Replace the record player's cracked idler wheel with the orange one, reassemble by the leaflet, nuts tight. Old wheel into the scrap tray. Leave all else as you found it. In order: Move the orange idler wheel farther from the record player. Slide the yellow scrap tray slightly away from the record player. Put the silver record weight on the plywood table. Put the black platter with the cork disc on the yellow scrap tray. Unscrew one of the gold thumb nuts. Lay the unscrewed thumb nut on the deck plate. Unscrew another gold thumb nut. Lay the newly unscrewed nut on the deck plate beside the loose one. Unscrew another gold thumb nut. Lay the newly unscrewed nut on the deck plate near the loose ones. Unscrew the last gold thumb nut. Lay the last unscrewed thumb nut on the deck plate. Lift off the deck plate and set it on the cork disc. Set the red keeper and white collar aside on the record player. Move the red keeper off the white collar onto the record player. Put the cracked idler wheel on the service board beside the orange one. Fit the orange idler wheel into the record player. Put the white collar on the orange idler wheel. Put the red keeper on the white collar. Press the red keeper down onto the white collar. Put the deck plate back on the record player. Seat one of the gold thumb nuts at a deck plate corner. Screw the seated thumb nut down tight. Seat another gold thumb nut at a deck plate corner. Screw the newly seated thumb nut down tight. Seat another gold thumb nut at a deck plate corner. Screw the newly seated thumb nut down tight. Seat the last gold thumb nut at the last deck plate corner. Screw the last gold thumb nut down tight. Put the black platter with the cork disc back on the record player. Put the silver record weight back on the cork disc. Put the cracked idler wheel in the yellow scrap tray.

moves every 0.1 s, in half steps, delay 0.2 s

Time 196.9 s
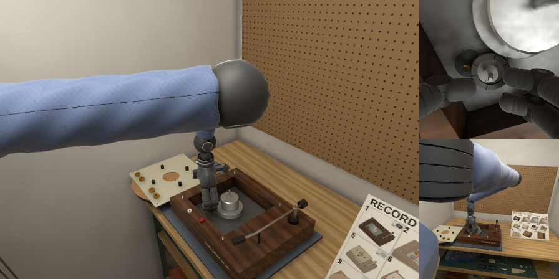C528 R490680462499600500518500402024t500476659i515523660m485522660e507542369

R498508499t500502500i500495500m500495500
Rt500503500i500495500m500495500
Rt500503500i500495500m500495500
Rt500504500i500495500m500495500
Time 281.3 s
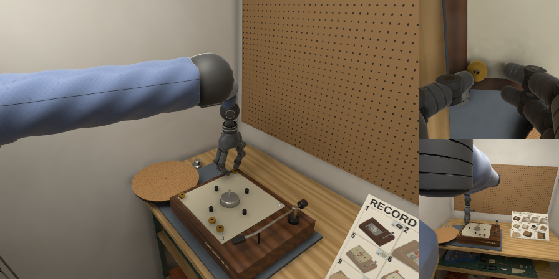C528 R516669501500600500418500443033t500469677i515525678m485526678e497544401

R470500593
R432498572
R429498512i500497500
R470502448
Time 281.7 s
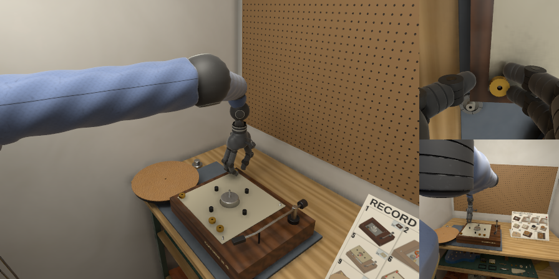C528 R522670506498600499418498443034t500473676i515528678m485530679e492546410

R522500406e545484412
R557498427e529492443
R567506480e496508507
R527504552
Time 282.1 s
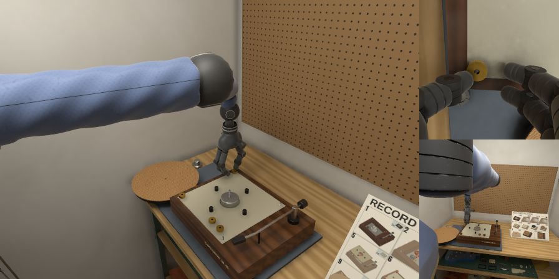C528 R516669501500600500418500443035t500468677i515525678m485526678e496544401

R470498593
R448498583
R468498544
Ri500493499
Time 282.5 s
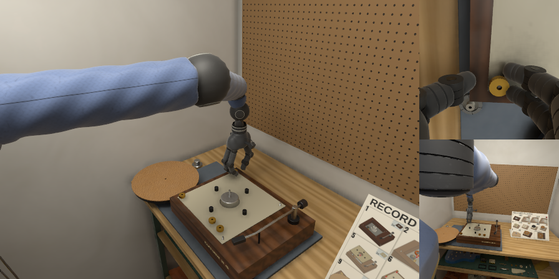C528 R522670506498600499418498443034t500473676i515528678m485530679e492546410

Ri500495499
R498500499501500498500i500494499
Ri500493499
R483500486
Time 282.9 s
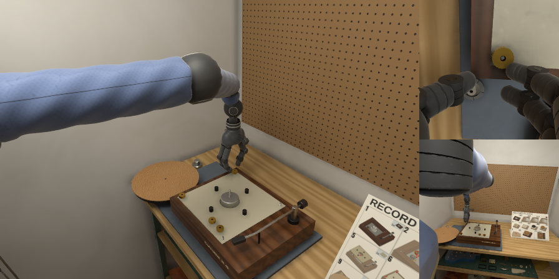C528 R518670512499600499418499443032t500473676i515529678m485526678e489546415

R460500466i500494499
R476500435
R519498409i500502500
R556498432
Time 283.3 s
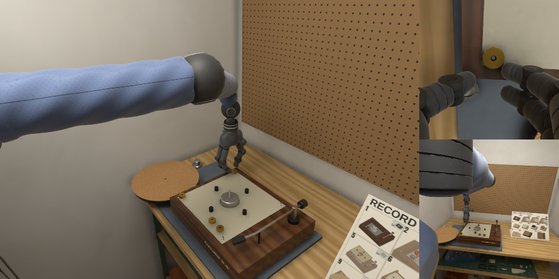C528 R515670509500600499417500444029t500473676i515523678m485525678e492546410

R569508484i500503501
R531504555
R470498593i500501500e446508597
R449498564499490497500
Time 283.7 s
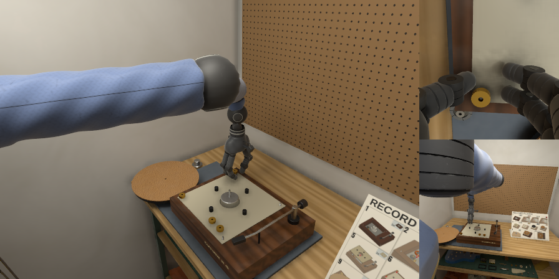C528 R523670497500600500418500443029t500473676i515524678m485525678e497545400

R476500493499474497500
R503506456501448498500i500493499
R506504470503422499500
R496500495502404501500i500499500
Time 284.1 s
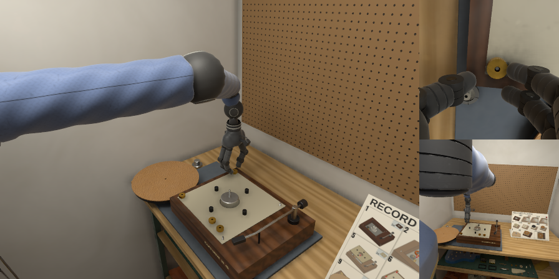C528 R519670506500600499423499436031t500473676i515528678m485526678e492545410

R493498503500400500500
R497496501500424500500i500501500e494472515
R499498497500464500500
hold
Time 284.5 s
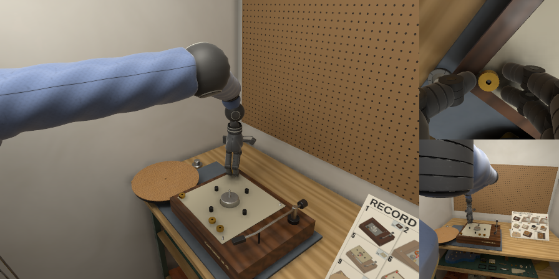C528 R519671504500600500478500402029t500473676i515525678m485526678e493539408

hold
R496500499i500499500m500498500
Rt500504500i500495500m500494500
hold
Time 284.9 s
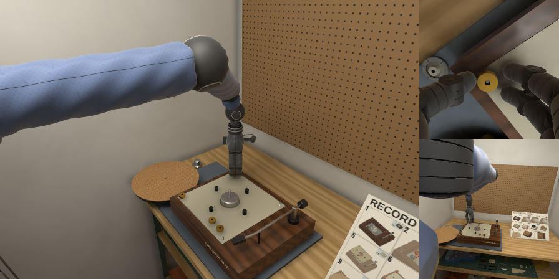C528 R520670503500600500494500400030t500473676i515525678m485526678e493537409

Rt500504500i500495500m500494500
Rt500499500i500495500m500494500
Rt500499500i500495500m500494500
Ri500495500m500494500
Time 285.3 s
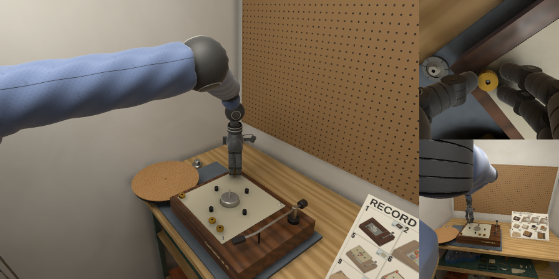C528 R520670503500600500493500400022t500476677i515521678m485520678e493537409

Ri500495500m500494500
Ri500495500m500499499
Ri500495500
Ri500495500m500500499
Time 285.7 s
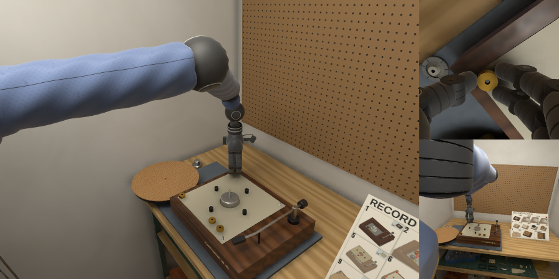C528 R520671503500600500493500400018t500475677i515515678m485514679e493537409

Ri500495500
Rt500505498i500496498m500496498
Rt500513496i500491496m500490496
Rt500520492i500486493m500484493
Rt500520492i500486493m500483493
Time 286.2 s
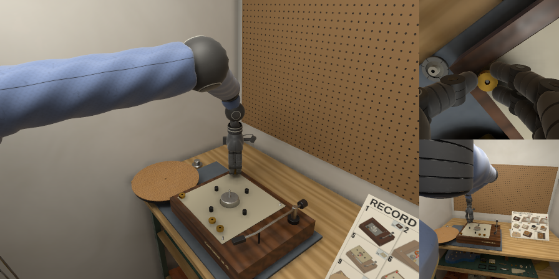C528 R520671503500600500493500400014t500476676i515510678m485514678e493537409

Rt500516494i500491496m500485495
Rm500485494
Rt500505499i500496499m500491497
Ri500497498m500492497
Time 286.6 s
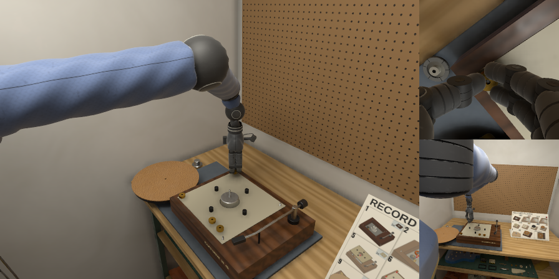C528 R520670503500600500493500400000t500486672i515503675m485511677e493536409

Rt500504499i500496498m500491497
R494508501500516500500t500505498i500495497m500490496
R494508501500540500500t500506498
R496508499500556500500
R496508502500560500500t500507497i500493497m500488495
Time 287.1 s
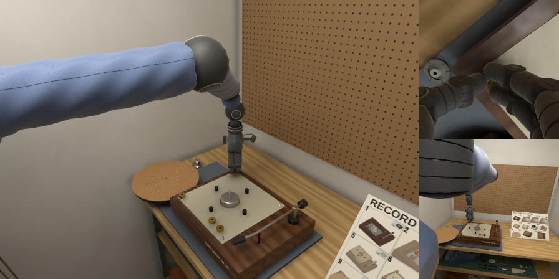C528 R520670503500600500485500401000t500486673i515503675m485511677e493537408

R496508502498560499500
R496508502499562502500t500505497i500495497m500488495
R496508502500562500500
R497508501500562500500t500506498i500496497m500487495
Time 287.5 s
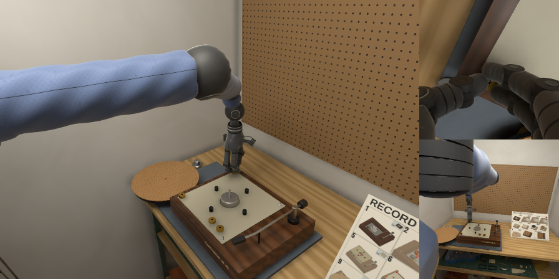C528 R520670503500600500445500416000t500488672i515501675m485513677e494541407

R497506501500562500500t500506498m500486494e501522503
R497506501500562500500i500495498
R497506501500550500500t500507497i500495497m500485493
R497506501500534500500t500509497i500493497m500482493
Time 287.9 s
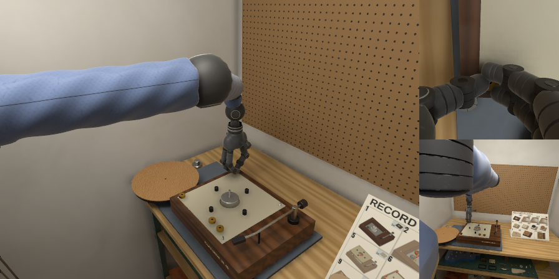C528 R520670503500600500414500449000t500489671i515500674m485513677e494545405

R496508502498526499500t500507498i500496498m500484494
R497508501498524499500t500508497i500495498
R497508501500522500500t500505498i500498499m500486495
R498508499500520500500t500506498i500498499m500486495
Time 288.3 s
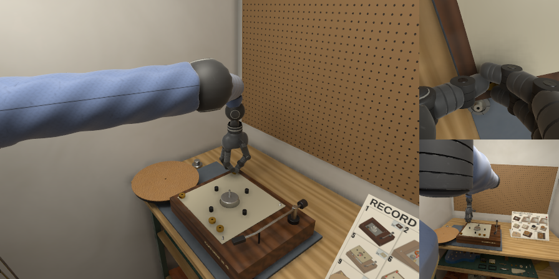C528 R519669503500600500404500471000t500488672i515498673m485513677e495548405

R498508499500520500500t500507497i500497499m500485494
R498508499500522500500t500508497
R498508499500522500500i500496499m500484494
R498508499498522499500t500509496i500496498
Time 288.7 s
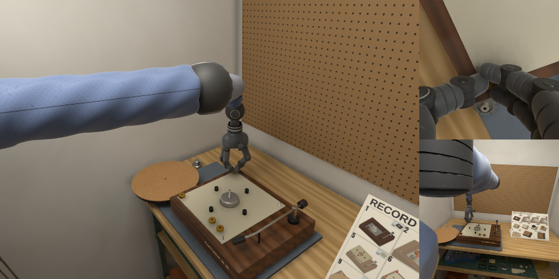C528 R519669503499600500401499485000t500488672i515498673m485512677e495549404

R498510499498522499500t500510496m500483493
R498508499500520500500i500495498
R498508499500530500500t500511495m500483492e497492505
R499508497498548499500t500511495i500494497m500483492e496490507
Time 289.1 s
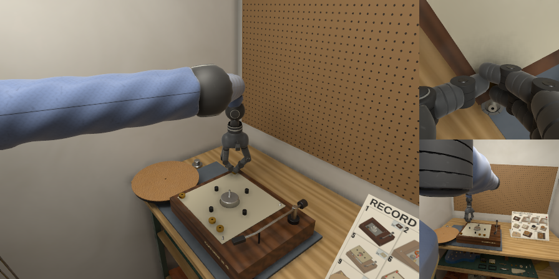C528 R519669504499600500400499501000t500489672i515497673m485511677e495551404

R497508498498558499500t500512494m500483492e496506502
R498508496500560500500i500494497m500483492e501516496
R499508494500562500500e499500502
R496508492500562500500e502504501
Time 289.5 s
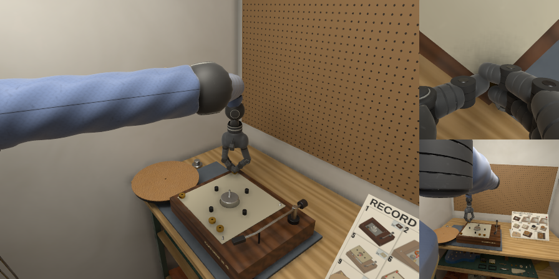C528 R520669504499600500406499534000t500489672i515497673m485507676e495549404

R495508494500562500500e501514498
R493508496499562502500t500513494i500491497m500491496e497512501
R495508497499562502500e497504505
R494508498500560500500t500494505i500509506m500506505e499508502
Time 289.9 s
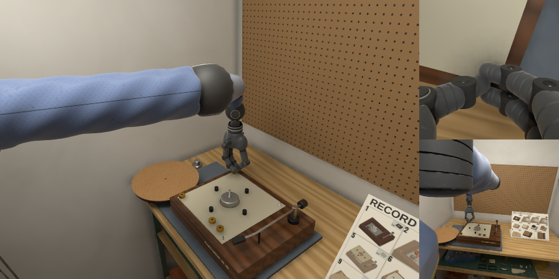C528 R520669504500600501430499572000t500490672i515498672m485501673e495550403

R492508497500546500500t500495505e500516500
R494510498500522500500t500497504e498512503
Rt500501502
Rt500503499i500505503m500498499
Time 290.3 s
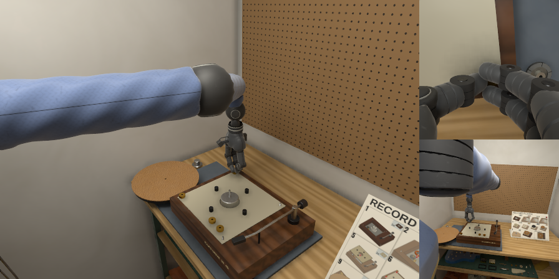C528 R520669503500600500461500592000t500486676i515498673m485504677e495550403

R497500501
Rt500504498i500504503m500496499
Ri500505503m500499500
Ri500503502m500499500
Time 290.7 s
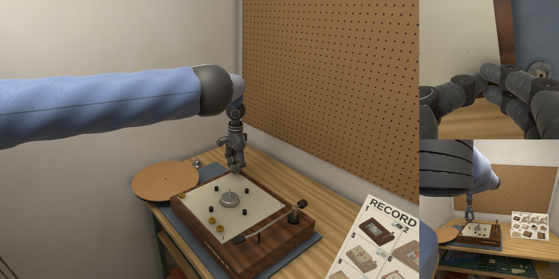C528 R520669503500600500462500592000t500487676i515499675m485504677e495550403

Rt500504498m500499499
R496502499500496500500i500504502m500500499
R493498500500486500500t500497500i500511503m500508501
R492498502499466497500t500489501i500521504m500518502
R493498500499436497500t500485502i500524503m500522502
R496500499500414500500i500523502
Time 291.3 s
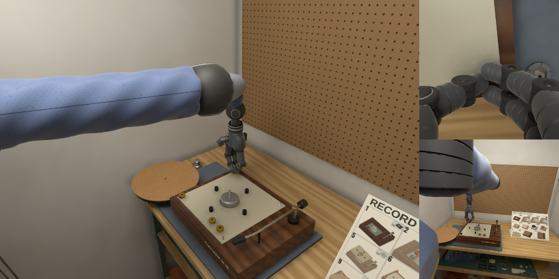C528 R520669504500600500457500590000t500488675i515501675m485504676e495549404

R497500501500406500500t500494500i500520502e495474514
R497500501500404500500i500507501
R496498499500404500500i500500501
R498498499500404500500i500497500e493472514
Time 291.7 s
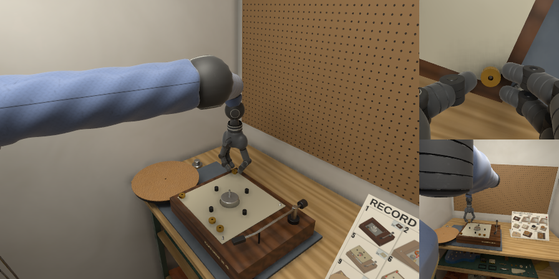C528 R520669504500600500415500553030t500473677i515526678m485525678e495545405

R498498499501406498500
R497498501501406498500
R496498499500404500500e490468518
R497500501500414500500i500499500
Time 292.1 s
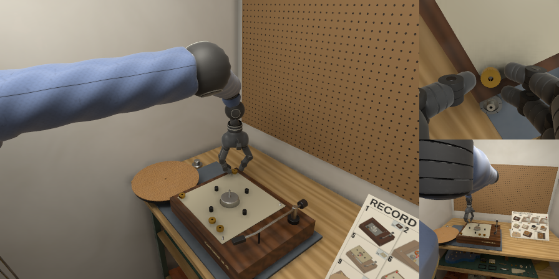C528 R520669504500600500401500485031t500473676i515527678m485526678e494538407

R497506501500442500500e496500509
R498512499500468500500
R499516497e503524499
R498512499e502518501
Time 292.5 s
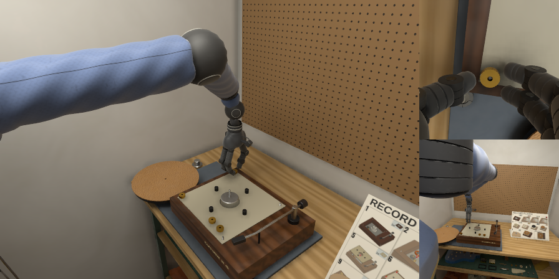C528 R519669504500600500427500432030t500473676i515526678m485526678e492534410

hold
hold
R496502499
hold
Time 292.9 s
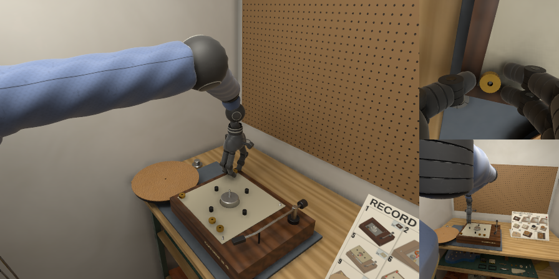C528 R520671504500600500430500428030t500473676i515525678m485526678e492536409

Rt500504500i500495500m500495500
R496500499
Rt500504500i500495500m500495500
R496500499t500504500i500495500m500495500
Rt500504500i500495500m500495500
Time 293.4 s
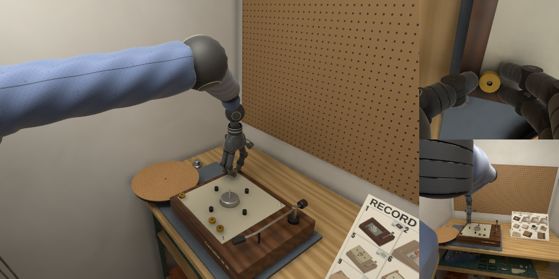C528 R519671504500600500430500428023t500476676i515522678m485522678e492536410

Rt500499500i500495500m500495500
Rt500499500i500495500m500495500
Ri500495500m500499500
Ri500495500
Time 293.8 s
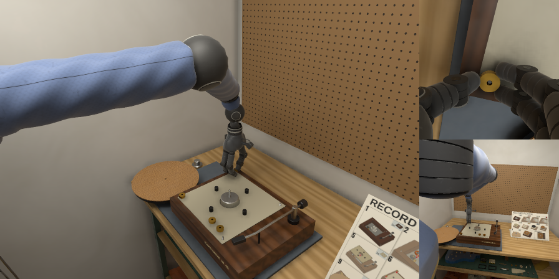C528 R519671504500600500430500428017t500477677i515516678m485517678e492536409

Rt500502499i500498499m500497499
R497500501500508500500t500512496i500492496m500490496
R497502501500530500500t500521492i500485493m500483493
R497500501501550498500t500522491i500484493m500483493
R498498499501558498500t500523490i500483493m500483493
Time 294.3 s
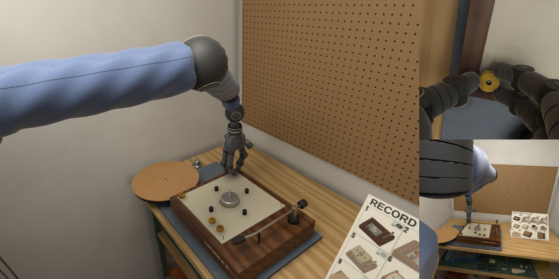C528 R519671504499600500427499432012t500479676i515513678m485514678e492537409

R497498498500560500500t500521490i500484493
R496500499500560500500i500486494
R496500502500554500500t500522490m500480492
R496500502500538500500i500489495m500479491
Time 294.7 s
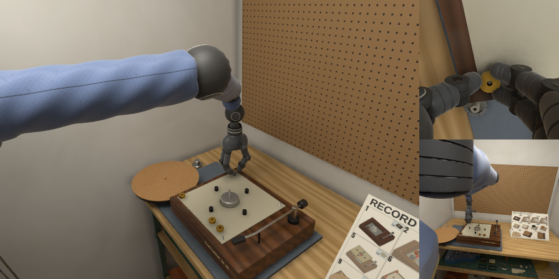C528 R519671503500600500405500468010t500480676i515509676m485515678e494541407

R495500504500526500500m500477490
R497500505500522500500i500493496
R497500505500520500500
R497500505501520498500e498502506
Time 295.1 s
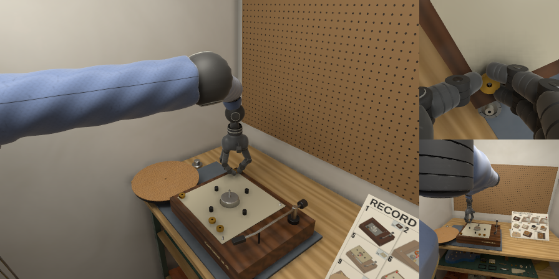C528 R519671503499600500400500495008t500481676i515505675m485517678e494544405

R497500505501520498500i500495498m500476489
R497500505498520499500t500522490i500499501m500474489
R497500505500520500500
R496502507501520498500
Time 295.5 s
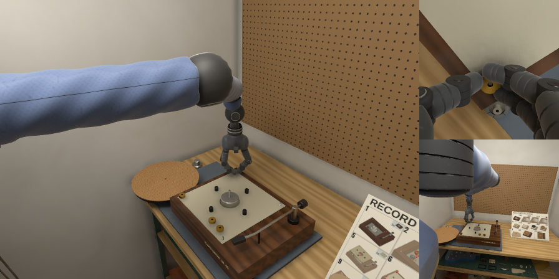C528 R519671503500600500400500510005t500482675i515502673m485517678e495545405

R495502504501520498500i500501501m500473488
R494502505500518500500
R494504505500524500500
R494504505500540500500
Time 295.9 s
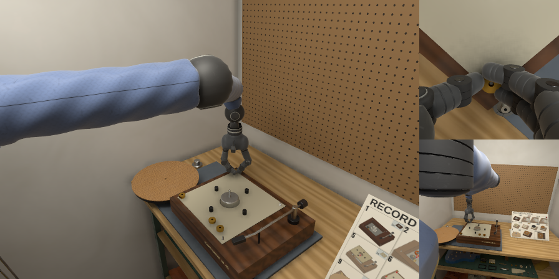C528 R520671503500600500403500524004t500483675i515501673m485517679e495546405

R494504505502548501500i500504502m500472487
R496504507503540499500
R497500501500488500500i500506503m500471486
hold
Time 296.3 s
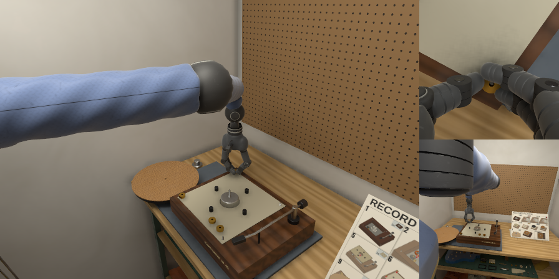C528 R519671503500600500413500550003t500483675i515499673m485518679e495549404

hold
hold
hold
R498500499
Ri500506504m500472487
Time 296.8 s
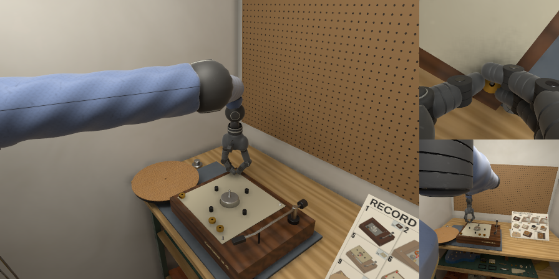C528 R520671503500600499409500542003t500484675i515500673m485518679e495548404

Rt500519491m500473488
R496500499
R497500501i500506503m500470485
Rm500468484
Rm500469485
Rm500471486
Rt500516493m500475489
Rt500507497i500502501m500489496
R496502499501500498500t500499500i500501500m500501500
Rt500498500i500502500m500501500
R496500499t500497500i500504501m500502500
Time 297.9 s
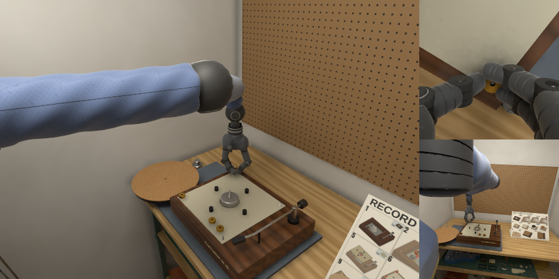C528 R520671502500600499409500542003t500484675i515501674m485519679e495548404

R494498501t500496500i500505501m500503500
R496494502t500488501i500524503m500509499
R497478501502488501500t500488501i500531504m500509498
R496460499502474501500t500492501i500534504m500505499
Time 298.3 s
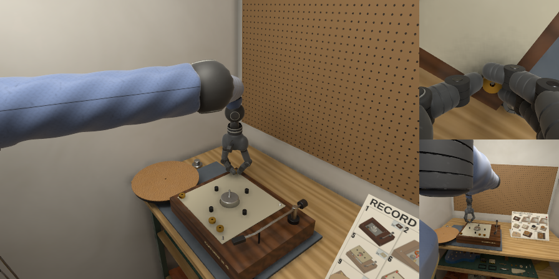C528 R520671502500600500409501542009t500481675i515502673m485522680e495548404

R485460483500468500500t500498501i500515503
R471474461498466499500i500501501m500499500
R458488438500466500500
R446496422500466500500i500495500
